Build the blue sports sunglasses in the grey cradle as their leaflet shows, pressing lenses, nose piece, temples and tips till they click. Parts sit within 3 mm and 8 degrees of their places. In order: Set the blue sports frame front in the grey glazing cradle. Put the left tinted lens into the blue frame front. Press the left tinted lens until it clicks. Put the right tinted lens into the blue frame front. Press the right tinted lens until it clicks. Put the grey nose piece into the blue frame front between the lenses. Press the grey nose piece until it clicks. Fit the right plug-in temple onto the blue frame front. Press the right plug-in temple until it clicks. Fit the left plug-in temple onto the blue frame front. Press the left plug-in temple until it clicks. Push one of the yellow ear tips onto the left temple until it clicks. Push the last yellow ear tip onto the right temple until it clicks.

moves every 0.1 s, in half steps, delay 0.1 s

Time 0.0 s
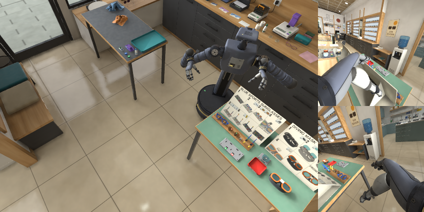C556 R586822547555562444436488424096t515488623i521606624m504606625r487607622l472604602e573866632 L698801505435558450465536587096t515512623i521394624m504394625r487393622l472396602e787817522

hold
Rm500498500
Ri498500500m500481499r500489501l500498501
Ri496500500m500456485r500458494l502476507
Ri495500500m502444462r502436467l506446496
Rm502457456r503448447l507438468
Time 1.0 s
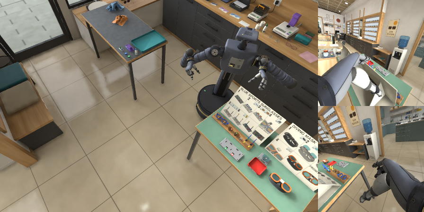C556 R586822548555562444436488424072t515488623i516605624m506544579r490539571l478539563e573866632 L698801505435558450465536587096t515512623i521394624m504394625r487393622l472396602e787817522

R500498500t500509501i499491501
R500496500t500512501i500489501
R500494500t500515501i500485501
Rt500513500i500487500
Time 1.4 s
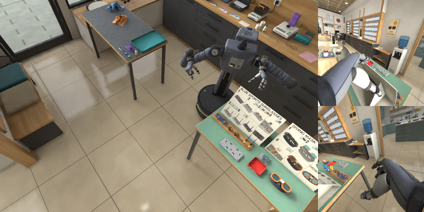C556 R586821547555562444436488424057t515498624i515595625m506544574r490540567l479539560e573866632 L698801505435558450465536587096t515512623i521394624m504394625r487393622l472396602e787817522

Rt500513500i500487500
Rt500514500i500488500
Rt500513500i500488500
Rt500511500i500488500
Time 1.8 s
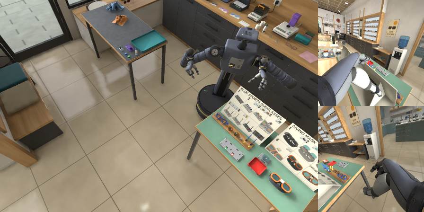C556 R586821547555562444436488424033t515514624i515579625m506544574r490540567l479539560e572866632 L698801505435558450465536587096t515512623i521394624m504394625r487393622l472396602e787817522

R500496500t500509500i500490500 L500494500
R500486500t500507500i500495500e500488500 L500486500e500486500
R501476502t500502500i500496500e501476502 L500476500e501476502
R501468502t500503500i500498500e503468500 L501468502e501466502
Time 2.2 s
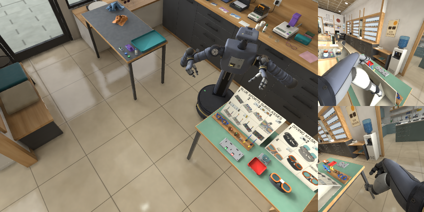C556 R586819547555562444436488424017t515524624i515569625m506544574r490540567l479539560e572864632 L698799505435558450465536587096t515512623i521394624m504394625r487393622l472396602e787816522

R501460502t501507498i501491498m500500499r500500499l500500499e500462500 L501462502e500462500
R500452500t500502500i500499500m501500500l500501500e496454498 L500454500e497456500
R500452500t500507498i500493498m500500499r500500499l500500499e494452499 L500450500e497456500
R500458500t499498501i499504501m500500501l500500501e497458500 L500456500e499460498
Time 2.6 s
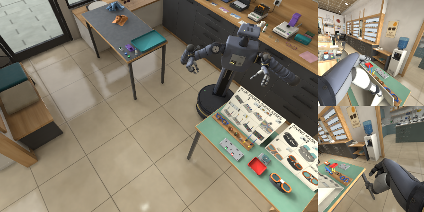C556 R586809548555562444436488424011t516528624i516564625m506543574r490540566l479539559e572856632 L698789505435558450465536587096t515512623i521394624m504394625r487393622l472396602e787807522

R500462500e500462500 L500460500e500462500
R500464500e503464500 L500464500e500464500
R500458500e500460500 L501460502e500460500
R500460500t500499500e500460500 L501460502e500460500
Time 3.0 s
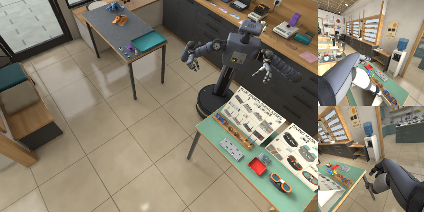C556 R586800548555562444436488424013t515527624i515567625m506543575r490540566l479539560e571846632 L698780505435558450465536587096t515512623i521394624m504394625r487393622l472396602e787798522

R500462500e501462502 L500462500e501462502
R500460500e500462500 L500460500e500460500
R500460500e500462500 L500460500e500460500
R500460500e500460500 L500460500e500460500
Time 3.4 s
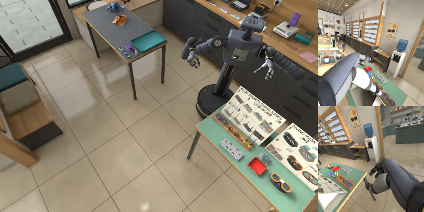C556 R586791548555562444436488424014t515527624i515567625m506544575r490540566l478539560e571837632 L698771505435558450465536587096t515512623i521394624m504394625r487393622l472396602e787789522

R500462500e500462500 L500462500e500460500
R500462500e500464500 L500464500e500464500
R500464500e501464502 L500464500e500464500
R502462499e501462502 L500460500e500460500
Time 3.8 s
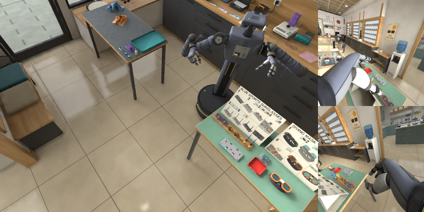C556 R586783547555562444436488424014t515527624i515567625m506544575r490540566l478539560e571829632 L698763505435558450465536587096t515512623i521394624m504394625r487393622l472396602e787781522

R503460500e502460499 L501460502e500460500
R501456502e500458500 L501458502e500458500
R500456500e500458500 L500456500e500458500
R500458500e500460500 L500458500e500458500
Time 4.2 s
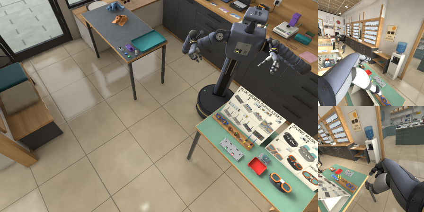C556 R586773547555562444436488424014t515527624i515567625m506544575r490540566l478539560e571820632 L698753505435558450465536587096t515512623i521394624m504394625r487393622l472396602e787772522

R500460500e500460500 L500460500e501460502
R500462500e500462500 L500462500e501460502
R500462500e500462500 L500462500e500462500
R500466500e503466500 L500464500e500464500
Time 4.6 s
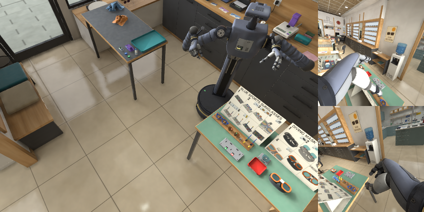C556 R586765547555562444436488424014t515527624i515567625m506544575r490540566l478539560e571811632 L698745505435558450465536587096t515512623i521394624m504394625r487393622l472396602e787762522

R500472500e507472502 L500472500e504468502
R501482502e507482502 L500484500e504478502
hold
hold
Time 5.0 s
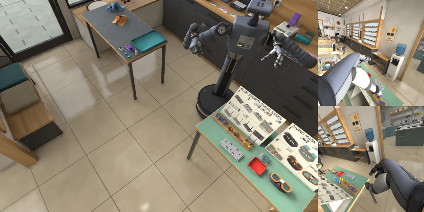C556 R586760548555562444436488424014t515527624i515567625m506544575r490540566l478539560e572805632 L698740505435558450465536587096t515512623i521394624m504394625r487393622l472396602e787755522

L500498500
hold
hold
R500498500
B500500496
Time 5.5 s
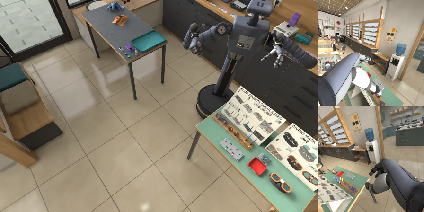C556 R586760548555562444436488424014t515527624i515567625m506544575r490540566l478539560e572805632 L698740505435558450465536587096t515512623i521394624m504394625r487393622l472396602e787755522

B500500488
B500500478
R497500503 B500500469
B500500460
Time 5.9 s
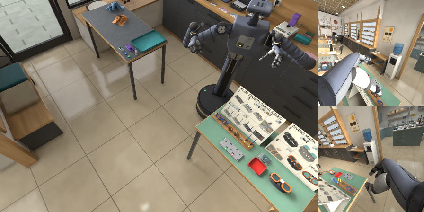C556 R582760553552562441433488427014t515527624i515567625m506544575r490540566l478539560e573804636 L693740505433558453469536588096t515512623i521394624m504394625r487393622l472396602e783755519

R498500504 B500500452
L498498501 B500500446
B500500440
L498500501 B500500434
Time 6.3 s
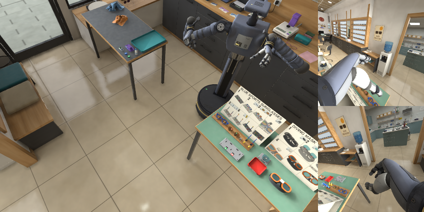C556 R572760572543562434422488438014t515527624i515567625m506544575r490540566l478539560e575805655 L673739508427558464483536592096t515512623i521394624m504394625r487393622l472396602e767755509

B500500428
B500500425
R500500503 L498498501 B500500422
R500498503 B500500421
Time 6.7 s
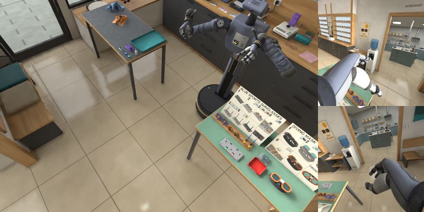C556 R562760603527562426410488457014t515527624i515567625m506544575r490540566l478539560e583805682 L647740518420558481504536593096t515512623i521394624m504394625r487393622l472396602e739755498

B500500420
B500500420
B500500421
B500500424
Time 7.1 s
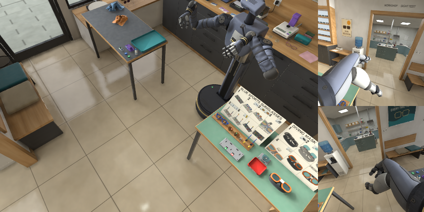C556 R559760638508562422403488480014t515527624i515567625m506544575r490540566l478539560e599805709 L621740535418558501526536590096t515512623i521394624m504394625r487393622l472396602e705755493

B500500429
R502500499 B500500433
B500500438
B500500445
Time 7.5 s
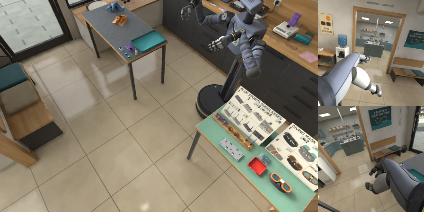C556 R565760669491562422401488502014t515527624i515567625m506544575r490540566l478539560e619805730 L602739555420558519545536582096t515512623i521394624m504394625r487393622l472396602e674755496

L502500499 B500500453
R500500497 B500500460
B500500468
R500498497 L502500496 B500500477
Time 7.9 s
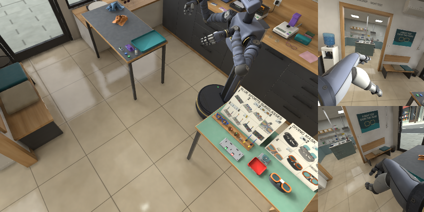C556 R571760688480562424402488516014t515527624i515567625m506544575r490540566l478539560e635805741 L593739570424558530556536575096t515512623i521394624m504394625r487393622l472396602e654755501

B500500487
R499498496 B500500495
hold
hold
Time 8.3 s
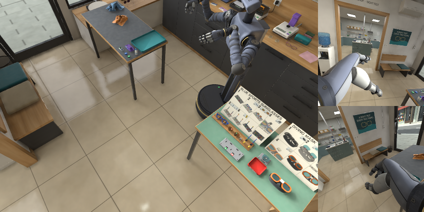C556 R573760692478562425403488519014t515527624i515567625m506544575r490540566l478539560e641804745 L591739573425558532559536573096t515512623i521394624m504394625r487393622l472396602e649755503

R501500502
hold
hold
hold
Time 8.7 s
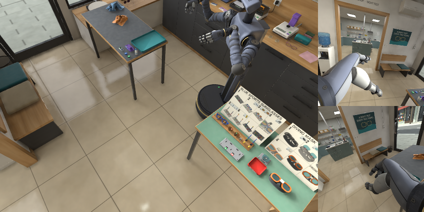C556 R573760692478562425403488519014t515527624i515567625m506544575r490540566l478539560e641804745 L591739573425558532559536573096t515512623i521394624m504394625r487393622l472396602e649755503

hold
B501500500
B504500501
B508500503
B512500505
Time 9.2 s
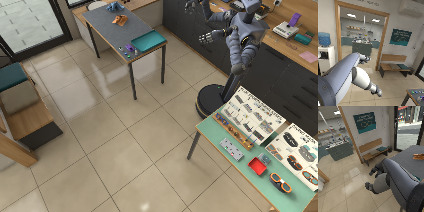C556 R573759692478562425403488519014t515527624i515567625m506544575r490540566l478539560e640804744 L591739573425557532559536573096t515512623i521394624m504394625r487393622l472396602e648755503

B516500507
B520500508
B524500510
B528500511
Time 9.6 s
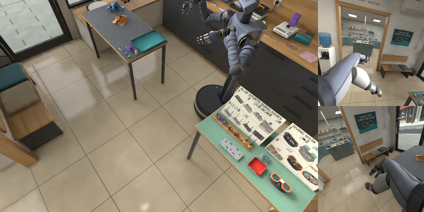C556 R565760688479562424402488517014t515527624i515567625m506544575r490540566l478539560e631804742 L585739570424558531557536574096t515512623i521394624m504394625r487393622l472396602e644755501

B531500513
B535501514
B539501515
B542501515
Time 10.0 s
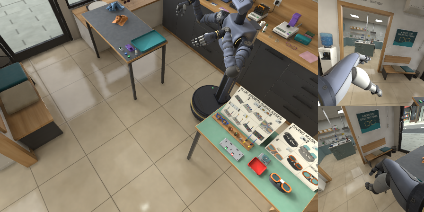C556 R550760680482562423402488513014t515527624i515567625m506544575r490540566l478539560e613804737 L574739563423558528554536576096t515512623i521394624m504394625r487393622l472396602e635755496

B545501516
B548501518
B551501519
B554501520
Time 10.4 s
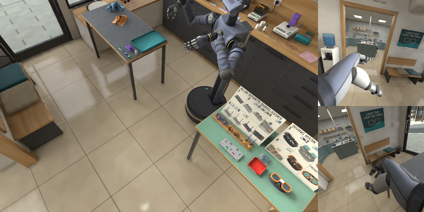C556 R528760668486562423401488508014t515527624i515567625m506544575r490540566l478539560e588804728 L558739552422558524550536579096t515512623i521394624m504394625r487393622l472396602e623755489

B557501522
R497500497 B559501523
B561501524
L500500497 B564502525
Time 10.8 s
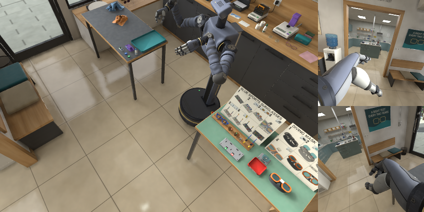C556 R501760651491562422401488502014t515527624i515567625m506544575r490540566l478539560e558804715 L539739538420558518545536582096t515512623i521394624m504394625r487393622l472396602e608755479

B566502526
B567502525
B569502524
B571502526
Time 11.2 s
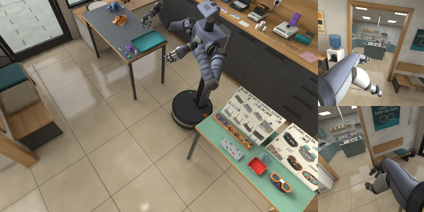C556 R471760629498562421401488494014t515527624i515567625m506544575r490540566l478539560e523804697 L518739519419558512538536585096t515512623i521394624m504394625r487393622l472396602e592755466

B572502527
B572502527
B573502527
B574502528
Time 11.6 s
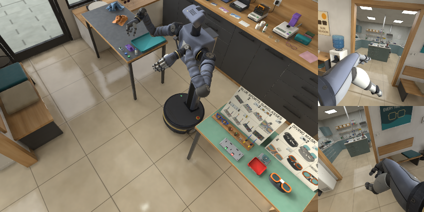C556 R441760603504562422402488485014t515527624i515567625m506544575r490540566l478539560e487804675 L497739497418558505531536588096t515512623i521394624m504394625r487393622l472396602e576755450

B574502529
B574502528
B575502528
B574502528
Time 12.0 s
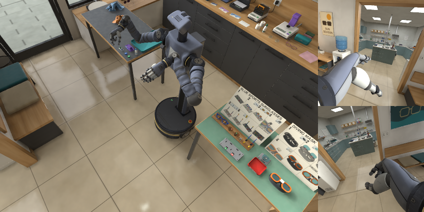C556 R412760573511562422404488477014t515527624i515567625m506544575r490540566l478539560e451804648 L478739472418558498523536591096t515512623i521394624m504394625r487393622l472396602e560755433

B573502528
B573502528
B572502527
B570502527
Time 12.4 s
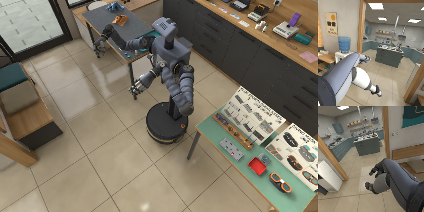C556 R386760540518562424406488468014t515527624i515567625m506544575r490540566l478539560e418804619 L460739446419558491515536592096t515512623i521394624m504394625r487393622l472396602e546755414

B569502526
B568502525
B566502524
B564502524
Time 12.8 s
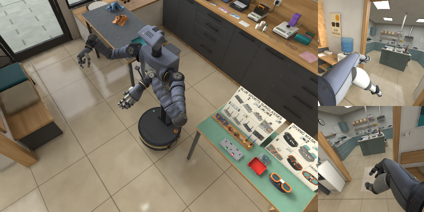C556 R364760507524562425409488460014t515527624i515567625m506544575r490540566l478539560e390804589 L446739420420558484507536593096t515512623i521394624m504394625r487393622l472396602e534755395

B562502523
B559502522
B557501521
B554501519
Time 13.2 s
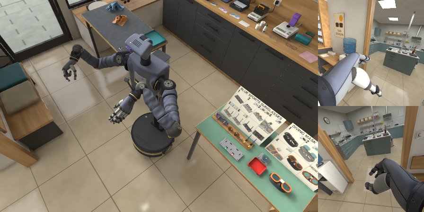C556 R347760476530562427412488453014t515527624i515567625m506544575r490540566l478539560e367804560 L436740395421558478500536593096t515512623i521394624m504394625r487393622l472396602e525755378

B551501519
B549501519
R503498503 B546501517
L501500502 B542501515
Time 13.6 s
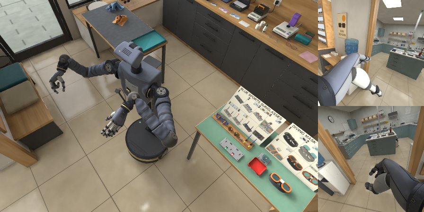C556 R335760450534562429415488448014t515527624i515567625m506544575r490540566l478539560e349804535 L428739374423558473494536593096t515512623i521394624m504394625r487393622l472396602e518755362

B538501514
B535501513
B532501511
B528501508
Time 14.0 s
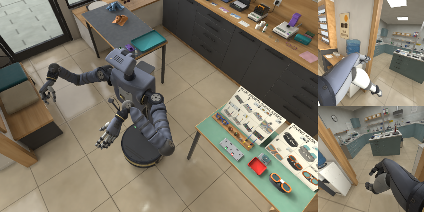C556 R327760429538562431418488444014t515527624i515567625m506544575r490540566l478539560e337804514 L424740358424558469490536593096t515512623i521394624m504394625r487393622l472396602e514755351

B524500507
B521500505
L501498504 B517500505
B512500505
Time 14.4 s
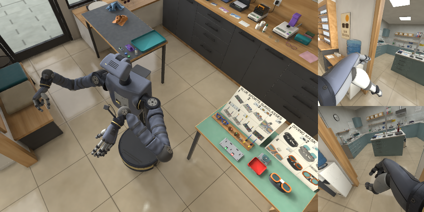C556 R322760417540562432419488442014t515527624i515567625m506544575r490540566l478539560e330804502 L420740348425558467487536593096t515512623i521394624m504394625r487393622l472396602e511755343

B508500504
B505500504
hold
R501500502 B501500505
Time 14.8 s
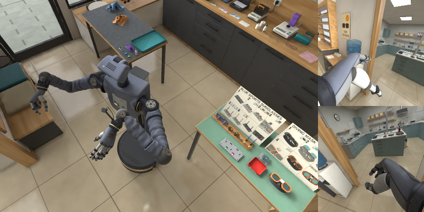C556 R320760412540562432420488441014t515527624i515567625m506544575r490540566l478539560e327804497 L419740344425558467486536592096t515512623i521394624m504394625r487393622l472396602e510755340

B502500509
B504500514
B506500517
B507500520
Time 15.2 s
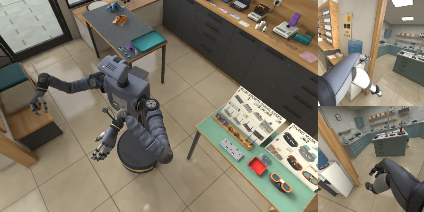C556 R321760409542562433421488440014t515527624i515567625m506544575r490540566l478539560e326804494 L422739343426558465484536592096t515512623i521394624m504394625r487393622l472396602e512755340

R500500497 B508500524
B509501528
L503500500 B511501532
R502500499 B512501535
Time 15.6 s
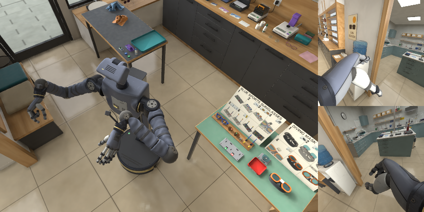C556 R324760395547562437426488434014t515527624i515567625m506544575r490540566l478539560e322804481 L429739338429558459477536591096t515512623i521394624m504394625r487393622l472396602e520755342

B514501538
B515501541
B516501545
R502500499 B517501549
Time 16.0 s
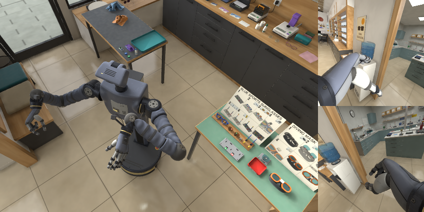C556 R330760375554562443435488425014t515527624i515567625m506544575r490540566l478539560e318804460 L442740330434558451467536587096t515512623i521394624m504394625r487393622l472396602e531756346

B518501553
L503500500 B519501555
B520501559
B521502562
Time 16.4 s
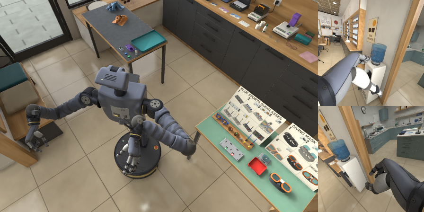C556 R343760349563562452448488416014t515527624i515567625m506544575r490540566l478539560e317804430 L460740324443558441453536581096t515512623i521394624m504394625r487393622l472396602e546756353

B522502565
B523502566
L503500500 B524502568
B525502571
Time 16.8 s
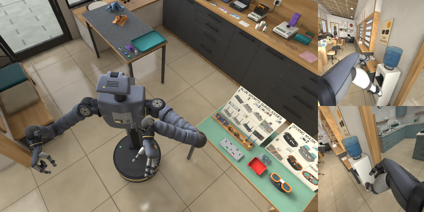C556 R364760320571562466466488407014t515527624i515567625m506544575r490540566l478539560e323804395 L484740319456558431437536569096t515512623i521394624m504394625r487393622l472396602e562756366

B525502573
R503498500 B526502575
B527502577
B527502579
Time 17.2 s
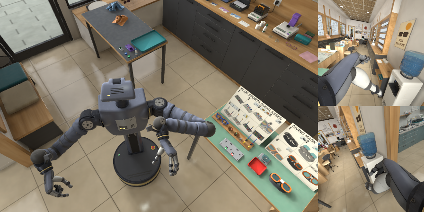C556 R395760293577562483488488401014t515527624i515567625m506544575r490540566l478539560e337804356 L512740320473558423423536553096t515512623i521394624m504394625r487393622l472396602e577756383

L503500500 B527503581
B528503582
B528503581
B528503581
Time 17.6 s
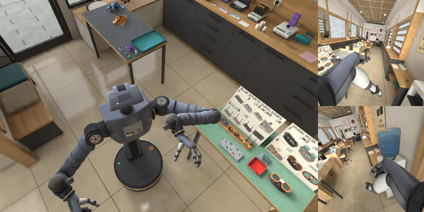C556 R435760273579562503514488402014t515527624i515567625m506544575r490540566l478539560e363804319 L541740328494558418412536532096t515512623i521394624m504394625r487393622l472396602e589756406

R501500502 B529503583
B529503582
B529503582
B528503582
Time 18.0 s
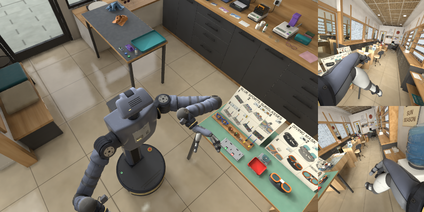C556 R481760263575562524539488409014t515527624i515567625m506544575r490540566l478539560e399804289 L569740344516558420407536508096t515512623i521394624m504394625r487393622l472396602e594756432

B528503581
B528503580
B528503579
B528503579
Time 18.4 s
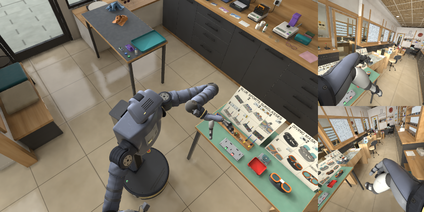C556 R527760266566562543562488422014t515527624i515567625m506544575r490540566l478539560e442804269 L591740367536558427408536483096t515512623i521394624m504394625r487393622l472396602e592756458

B528503577
B527503575
B526503573
B526503571
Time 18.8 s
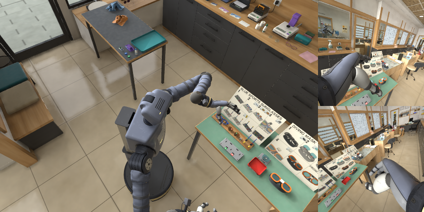C556 R571760280553562558580488441014t515527624i515567625m506544575r490540566l478539560e487804261 L606740395554558439416536460096t515512623i521394624m504394625r487393622l472396602e583756483

B525502569
B524502566
B524502565
B524502564
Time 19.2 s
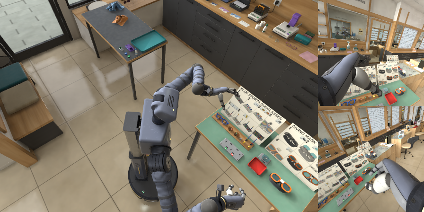C556 R606760302537562569591488461014t515527624i515567625m506544575r490540566l478539560e529804264 L613740422567558453428536441096t515512623i521394624m504394625r487393622l472396602e570756503

B522502561
B521502558
R496498498 B520502556
B519502553
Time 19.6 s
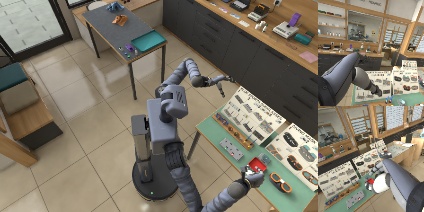C556 R632760329522562575598488481014t515527624i515567625m506544575r490540566l478539560e565804276 L614740448575558468442536427096t515512623i521394624m504394625r487393622l472396602e555756517

B518502550
L499500498 B517501547
B516501543
B515501541
